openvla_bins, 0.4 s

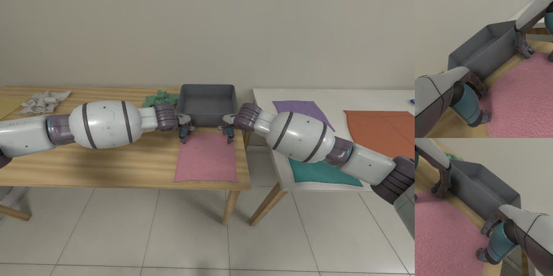R 104 -9 795, 0 66 75, -16 -74 65, 40, tips 21 28 154, 30 88 155, 6 88 154. L -111 -7 793, 0 66 75, -17 74 -65, 40, tips 22 -28 153, 30 -89 155, 6 -88 154. Base. Head 0 49. Camera 1395, 0 -66 -75

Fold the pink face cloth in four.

129 130 127 128 128 128 62 128 133 128 128 123 128 128 124 128 128 130 126 128 128 128 64 128 123 128 128 132 128 128 132 127 128 128 128 128 128
